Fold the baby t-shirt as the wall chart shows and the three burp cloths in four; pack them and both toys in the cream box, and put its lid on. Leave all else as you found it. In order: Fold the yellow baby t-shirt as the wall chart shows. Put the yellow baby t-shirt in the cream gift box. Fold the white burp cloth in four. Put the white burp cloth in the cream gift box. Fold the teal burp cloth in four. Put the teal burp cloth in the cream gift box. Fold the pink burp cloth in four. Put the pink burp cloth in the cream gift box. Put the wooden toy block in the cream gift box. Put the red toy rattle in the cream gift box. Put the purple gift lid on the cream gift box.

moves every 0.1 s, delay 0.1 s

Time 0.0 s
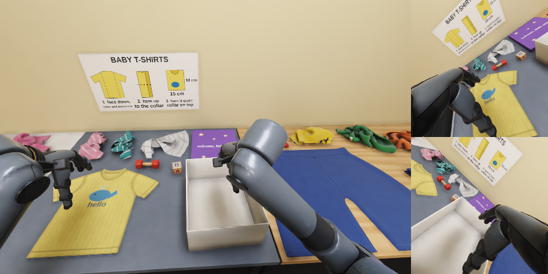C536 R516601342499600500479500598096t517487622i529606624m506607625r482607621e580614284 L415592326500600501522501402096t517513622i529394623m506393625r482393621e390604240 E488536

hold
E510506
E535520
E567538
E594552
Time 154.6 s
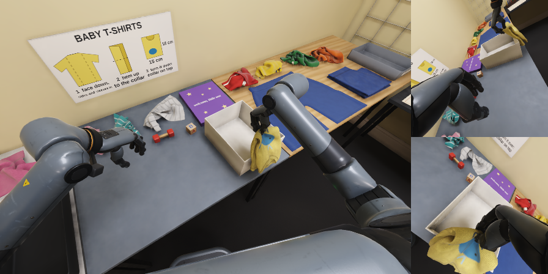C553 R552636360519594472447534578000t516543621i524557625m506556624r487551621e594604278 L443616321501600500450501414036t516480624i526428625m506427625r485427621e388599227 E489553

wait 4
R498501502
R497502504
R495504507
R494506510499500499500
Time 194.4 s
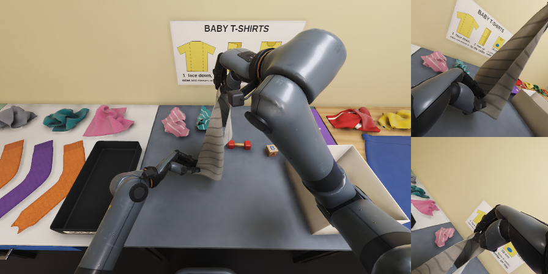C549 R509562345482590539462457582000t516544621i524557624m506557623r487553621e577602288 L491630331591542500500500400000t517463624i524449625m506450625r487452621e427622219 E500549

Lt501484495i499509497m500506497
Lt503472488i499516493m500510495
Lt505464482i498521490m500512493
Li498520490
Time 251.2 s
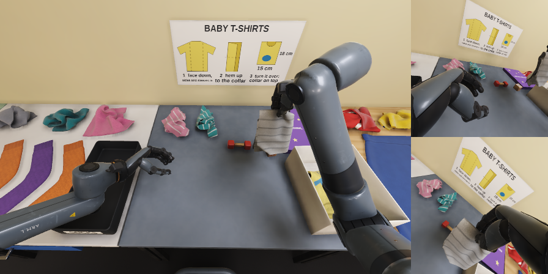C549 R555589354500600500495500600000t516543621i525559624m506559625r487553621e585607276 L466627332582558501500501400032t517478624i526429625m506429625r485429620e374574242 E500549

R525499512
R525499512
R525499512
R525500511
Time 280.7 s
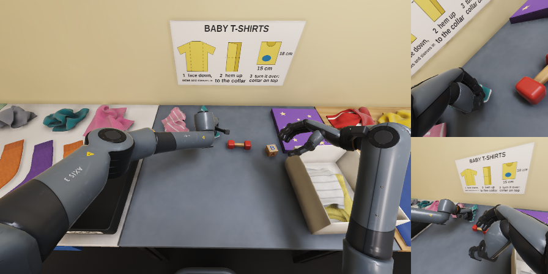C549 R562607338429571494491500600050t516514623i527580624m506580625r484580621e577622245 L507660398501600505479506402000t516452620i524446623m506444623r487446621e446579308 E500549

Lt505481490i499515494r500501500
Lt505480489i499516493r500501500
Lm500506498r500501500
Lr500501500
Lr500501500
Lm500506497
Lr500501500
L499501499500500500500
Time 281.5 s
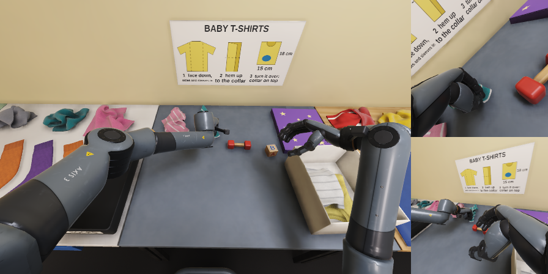C549 R562607338429571494491500600050t516514623i527580624m506580625r484580621e577622245 L507660398501600505479506402000t516450619i524445624m506447623r487449621e446579308 E500549

L499497499
L499491500501500500500i499517493
L499484501502500500500
L498480501503500499500
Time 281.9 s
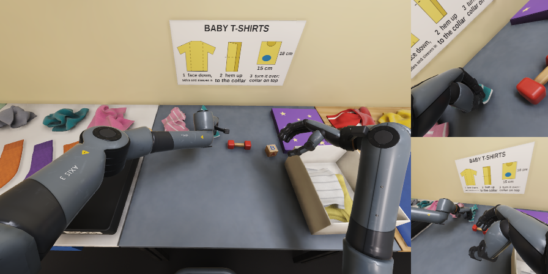C549 R562607337429571493491500600050t516514623i527580624m506580625r484580621e577622244 L506657398501600507479507402000t516450619i524445624m506447623r487449621e444578308 E500549

L497478501504499499500t505480489m500506497
L497479502504500499500
L499486502
Lr500499500
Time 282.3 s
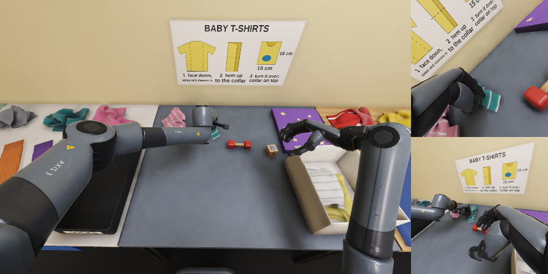C549 R562607338429571494491500600050t516514623i527580624m506580625r484580621e577622245 L505648399502599512479512403000t516450619i524445624m506447623r487449621e438575309 E500549

hold
L500500500
L501499501t503485492i499514494m500504498r500499500
L501499502500499500500t501498499i499506498m500501500r500497500
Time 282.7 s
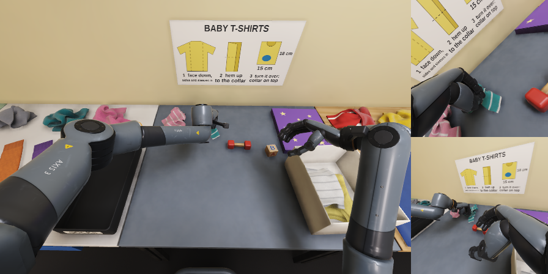C549 R562607337429571494491500600050t516514623i527580624m506580625r484580621e577622244 L505648399502599512479512403000t516450619i524445624m506447623r487448621e437574309 E500549

L503499505499499500500t500516503i501494501m500491502r499492500
L504499507498498500500i500495501m500495502r500496500
L505499509498497501500t499517502i501492501m500491501r499493500
L504499509499497501500t500508501m500496500r500496500
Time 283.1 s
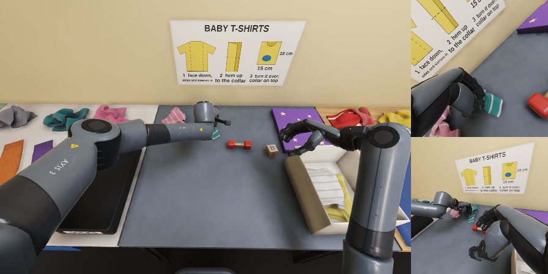C549 R562607337429571494491500600050t516514623i527580624m506580625r484580621e577622244 L507647402502600510482510402010t516466622i525439625m506440625r486442621e443574309 E500549

L504499508499497500500t500508501i501494500m500493500r499492500
L503499506498497500500t501503501i500497500m500497500r500496500
L502500504t500506501i501494500m500494500r499493500
L501501502499499501500t500510501i501490500m500490500r499490500
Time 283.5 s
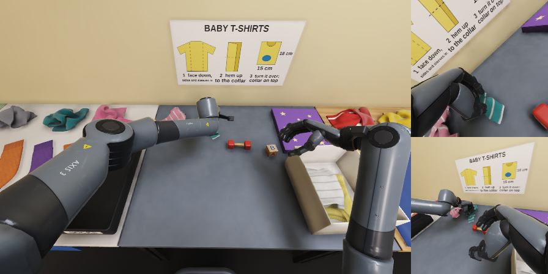C549 R562607337429571494491500600050t516514623i527580624m506580625r484580621e577622244 L508647404501600507486508401021t516472623i525434625m506434625r486435621e448574309 E500549

L501503500t500509500r499491500
L500504501t501506500i500496499
L500507500t501502500i500499499r500498500
L500508500
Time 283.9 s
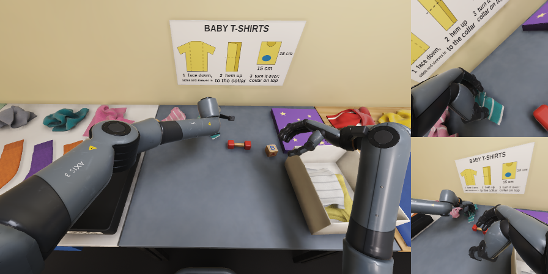C549 R562607337429571494491500600050t516514623i527580624m506580625r484580621e577622244 L508649405500600507486507401040t517481624i526425625m506425625r485425621e451575309 E500549

L501510500
L500511501
L501511500
L500510500
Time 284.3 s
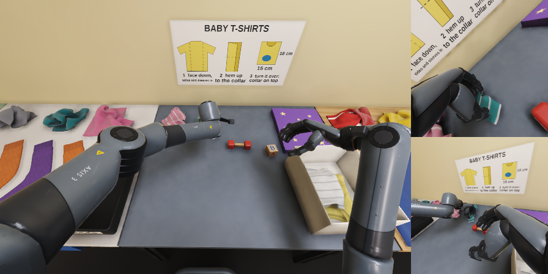C549 R562607337429571494491500600050t516514623i527580624m506580625r484580621e577622244 L508653405500600507486507401040t517482624i526425624m506425625r485425621e454577308 E500549

L500509499
L500507500
L500504500
hold
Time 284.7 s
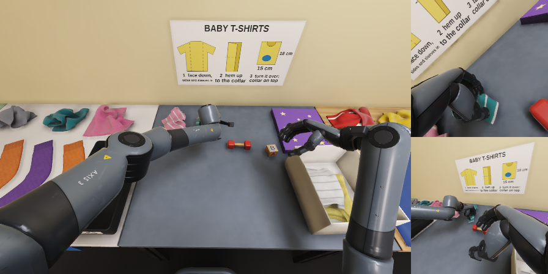C549 R562607337429571494491500600050t516514623i527580624m506580625r484580621e577622244 L509657405501600507486507401040t517482624i526425624m506425625r485425621e457580306 E500549

hold
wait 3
L500501500
L500502500
L500503500
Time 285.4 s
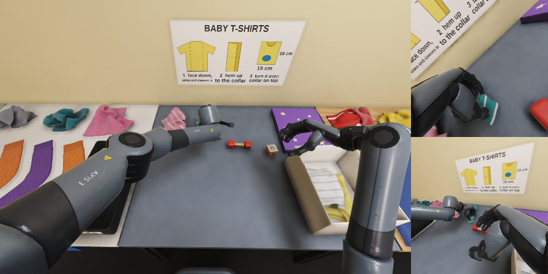C549 R562607337429571494491500600050t516514623i527580624m506580625r484580621e577622244 L508657405500600507486507401040t517482624i526425624m506425625r485425621e458580306 E500549

L500503500
L500504500m500500499
L500504501
hold
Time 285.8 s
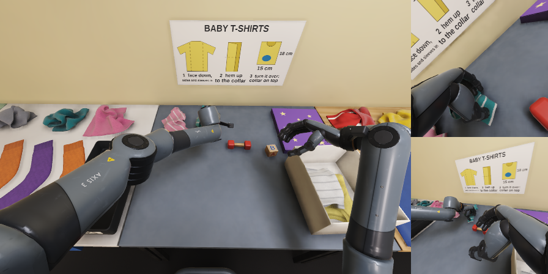C549 R562607338429571494491500600050t516514623i527580624m506580625r484580621e577622244 L509658405500600507486507401040t517482624i526425624m506425625r485425621e459581305 E500549

L500502500
L499503500
Lm500499501r500499500
hold
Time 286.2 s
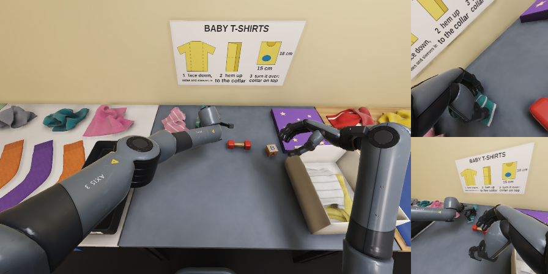C549 R562607338429571494491500600050t516514623i527580624m506580625r484580621e577622245 L509659405500600507486507401040t517482624i526425624m506426624r485425621e461582304 E500549

hold
L500503499500500499500
L499503499502500499500m500498501
L499503499503500499500t500497500i500503500m500501501r500503500
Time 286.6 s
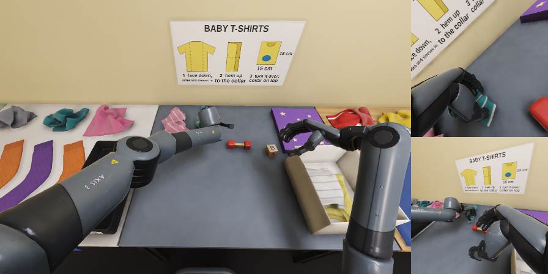C549 R562607338429571494491500600050t516514623i527580624m506580625r484580621e577622245 L509659405501600508486508401040t517482624i526425624m506426624r485424621e461582304 E500549

L499504499t500491499i500504500m500501500r501506500
Lt501481496i499509499m500505499
L500504500t502474493i499513497m500508498r500505500
Lt502478493i499513497m500509498r500504500
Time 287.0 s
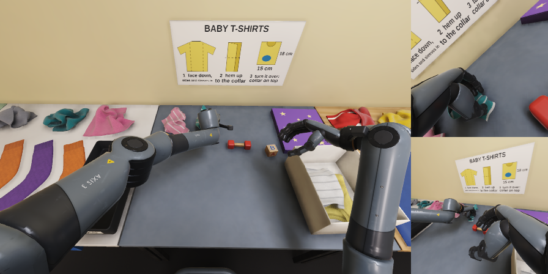C549 R562607338429571494491500600050t516514623i527580624m506580625r484580621e577622245 L508659405501599511486511402022t517469622i525432624m506428624r485430621e458582305 E500549

L500503499t501489497m500508499r500505500
L500503499t500501501i500501500m500505500r500505500
L500503499t500506503i500499501m500502501r500505500
L500504499t499508503i500498501r500504500
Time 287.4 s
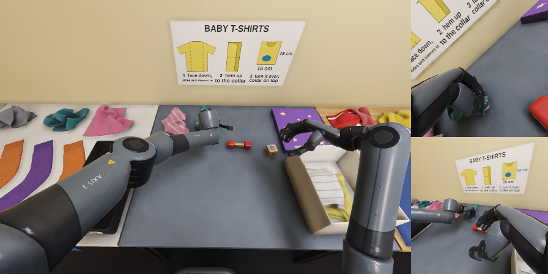C549 R562607338429571494491500600050t516514623i527580624m506580625r484580621e577622245 L509659405501599511486511402002t518456618i525440622m506435623r486435621e459582305 E500549

Lt499508503i500497501r500504500
Li500498501m500500501
Lt499507502i500498501m500499501r500499500
Lt499509502i500498501m500499501r500496500
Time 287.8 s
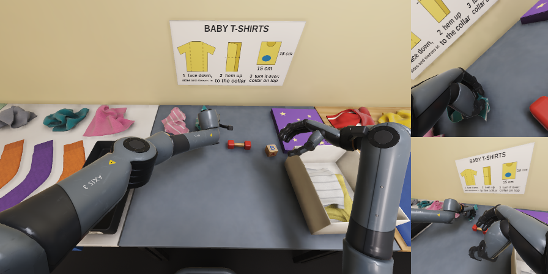C549 R562607338429571494491500600050t516514623i527580624m506580625r484580621e577622245 L509659406501599511486511402010t518463621i525437624m506436623r486439621e459583305 E500549

Lt499510503m500499502r500496500
Lt500505502i500501500m500501501r500499500
Lt501497499i500503499m500500501r500503500
Lt502483495i499510497m500504499r500505500
Lt503475490i499514495m500506498
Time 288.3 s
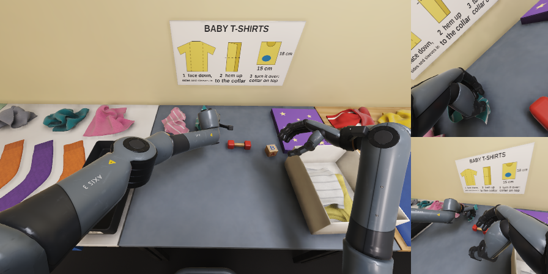C549 R562607338429571494491500600050t516514623i527580624m506580625r484580621e577622245 L509659406501599511486511402013t517466622i525437624m506436624r486437621e459582305 E500549

L500504499t503477490i499513495m500507497
Lt503481491i499512496m500507498r500502500
Lt503482491i499513495m500507498
L500504499t503482491i499514495r500503500
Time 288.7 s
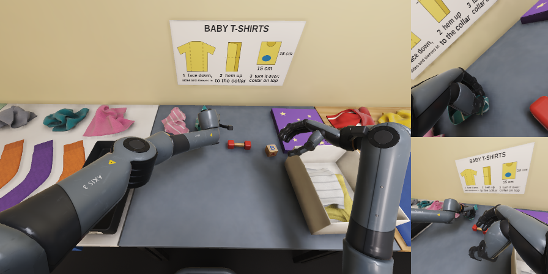C549 R562607338429571494491500600050t516514623i527580624m506580625r484580621e577622245 L509659406501599511486511402000t518455619i525441623m506440622r486440621e459582304 E500549

Lt503481491i499515495m500506498
Lm500506498
Lt503481490i499516494m500507498r500502500
Lt503480490i499517494r500503500
hold
Li499517493m500508497
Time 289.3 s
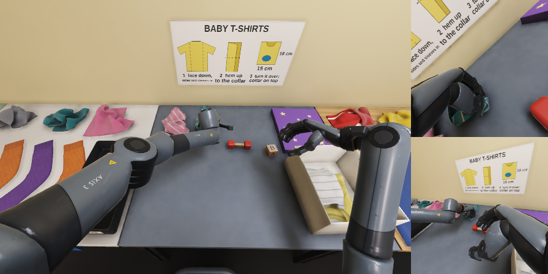C549 R562607338429571494491500600050t516514623i527580624m506580625r484580621e577622245 L509659406501599511486511402000t517454620i525442624m506442623r487444621e459582304 E500549

Lt503479489i499518493r500502500
hold
hold
Lt504478489m500508497r500501500
L499503498
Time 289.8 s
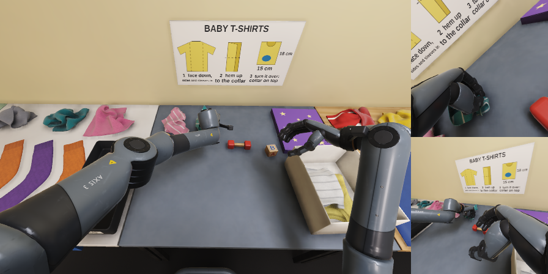C549 R562607338429571494491500600050t516514623i527580624m506580625r484580621e577622245 L509659406501599511486511402000t517454620i524442624m506442623r487446621e459582305 E500549

L499499497r500501500
L498494497500500500500i498519492
L497485498501500500500t504478488m500509496r500501500
L496476498r500501500
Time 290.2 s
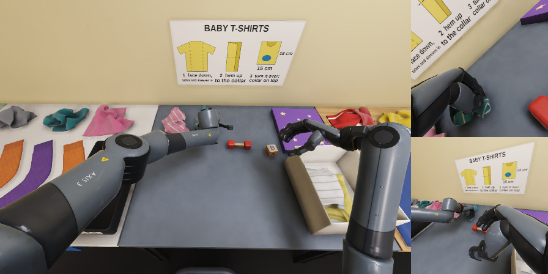C549 R562607337429571493491500600050t516514623i527580624m506580625r484580621e577622244 L508657404501599511486511402000t517454620i524442624m506442624r487446621e455581305 E500549

L496470496502499499500
L495468496502500499500t504477488
L495468497503501499500e474482506
L495468497504501499500
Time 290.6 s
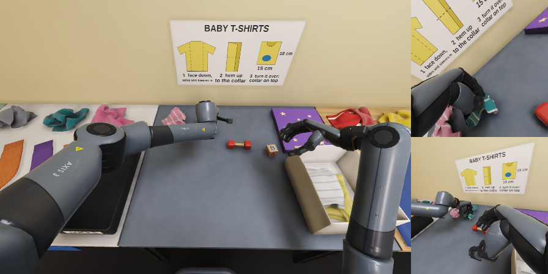C549 R562607338429571494491500600050t516514623i527580624m506580625r484580621e577622245 L506644403502599514486514402000t517454620i524442624m506442624r487447621e443576309 E500549

L494468496504500499500
L494467497504500499500
L494468497505501500500
L494469498505501500500e482485500
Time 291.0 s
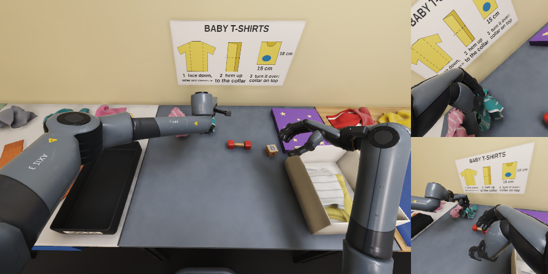C549 R562607337429571494491500600050t516514623i527580624m506580625r484580621e577622244 L504630402503598521486521403000t517454620i524443624m506442624r487447621e433569310 E500549

L494469498504501499500e483484500
L494469497504501499500e482485498
L493469496504501499500e482487497
L493469496505501499500e483486497
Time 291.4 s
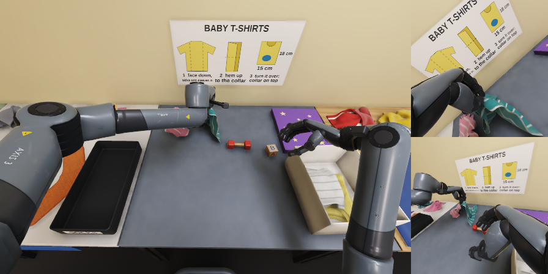C549 R562607337429571493491500600050t516514623i527580624m506580625r484580621e577622244 L501617401505596528485528405000t517454620i524443624m506442624r487447621e425563310 E500549

L493468496505501499500e486487498
L493469496504501499500
L492468495503502498500
L492468493502503498500
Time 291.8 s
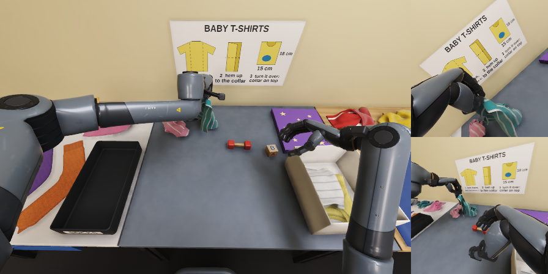C549 R562607337429571494491500600050t516514623i527580624m506580625r484580621e577622244 L498603399507594534484535408000t517454620i524443624m506442624r487447621e418558308 E500549

L491466491502503498500
L491465490503503497500e481482492
L491466489503503497500
L491467487503503497500
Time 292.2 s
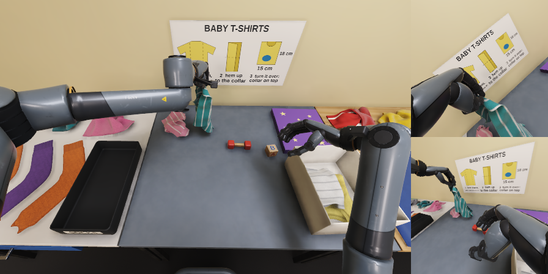C549 R562607337429571493491500600050t516514623i527580624m506580625r484580621e577622244 L495588395512592538481539410000t517454620i524443624m506442624r487447621e410551305 E500549

L491469486503503497500r500501500
L491473486502503498500
L491477485502502498500
L490480483502503497500
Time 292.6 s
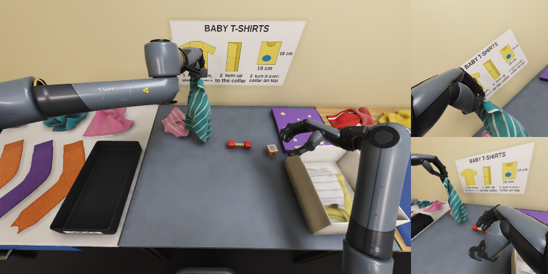C549 R562607337429571494491500600050t516514623i527580624m506580625r484580621e577622244 L491575389517590541478544413000t517454620i524443624m506442624r487448621e402546300 E500549

L490485481501503497500
L490488480499504498500e482490483
L491490477498504498500e483488482
L491491474498504498500e481489479
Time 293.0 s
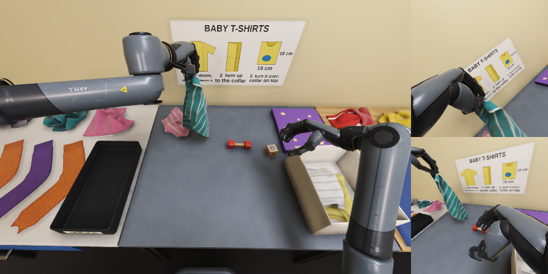C549 R562607337429571493491500600050t516514623i527580624m506580625r484580621e577622244 L487569381522589541476545414000t516454620i524443624m506442624r487448621e394543293 E500549

L490493470497505498500e481489476
L490494469497505498500
L491495470497504498500
L493497474497503498500
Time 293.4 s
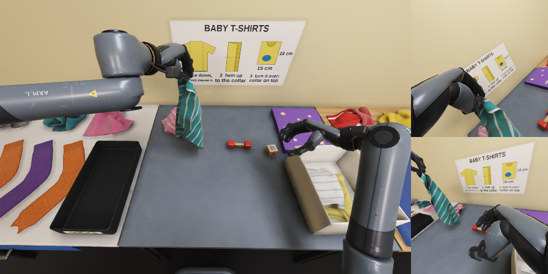C549 R562607338429571493491500600050t516514623i527580624m506580625r484580621e577622245 L484566368528589536471543415000t516454620i524443624m506442624r487448621e387538283 E500549

L495499480498502499500
L497500487499502500500
L498500494
hold
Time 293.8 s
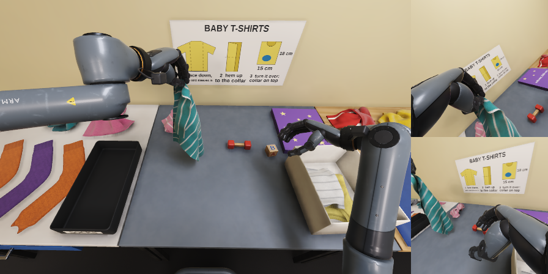C549 R562607338429571494491500600050t516514623i527580624m506580625r484580621e577622245 L482566360530589533469542415000t516454620i524443624m506442624r487448621e382536276 E500549

hold
hold
hold
hold
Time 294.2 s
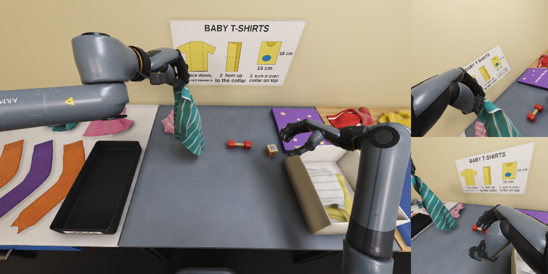C549 R562607337429571494491500600050t516514623i527580624m506580625r484580621e577622244 L482566360530590533469542415000t516454620i524443624m506442624r487448621e382536275 E500549

hold
hold
hold
hold
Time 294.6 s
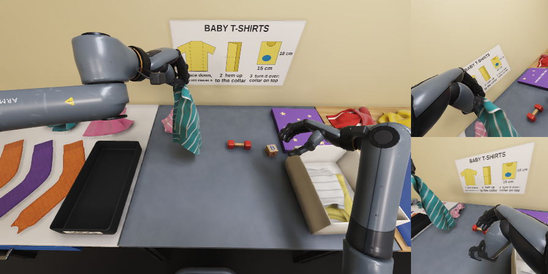C549 R562607337429571494491500600050t516514623i527580624m506580625r484580621e577622244 L482566360530590533469542415000t516454620i524443624m506442624r487448621e382536275 E500549

hold
hold
hold
hold
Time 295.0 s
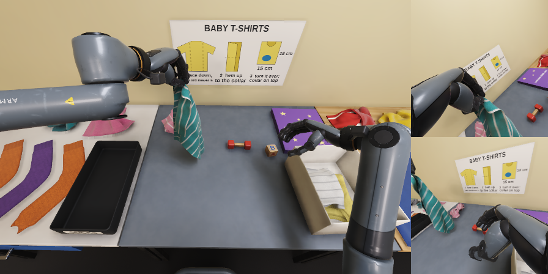C549 R562607337429571494491500600050t516514623i527580624m506580625r484580621e577622244 L482566360530590533469542415000t516454620i524443624m506442624r487448621e382536275 E500549

hold
hold
hold
hold
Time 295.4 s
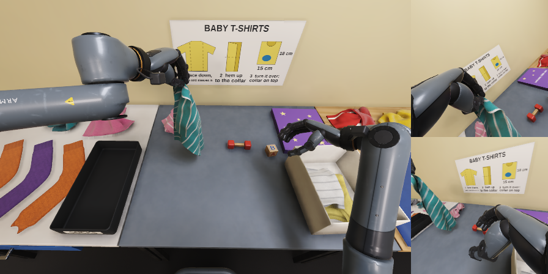C549 R562607337429571494491500600050t516514623i527580624m506580625r484580621e577622244 L482566360530590533469542415000t516454620i524443624m506442624r487448621e382536275 E500549

hold
hold
hold
hold
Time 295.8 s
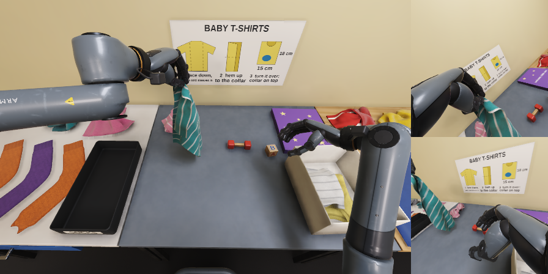C549 R562607337429571494491500600050t516514623i527580624m506580625r484580621e577622244 L482566360530590533469542415000t516454620i524443624m506442624r487448621e382536275 E500549

hold
hold
hold
hold
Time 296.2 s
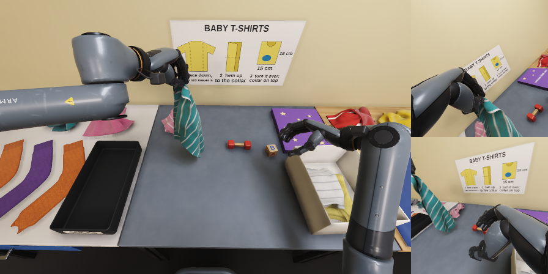C549 R562607337429571494491500600050t516514623i527580624m506580625r484580621e577622244 L482566360530590533469542415000t516454620i524443624m506442624r487448621e382536275 E500549

hold
hold
hold
hold
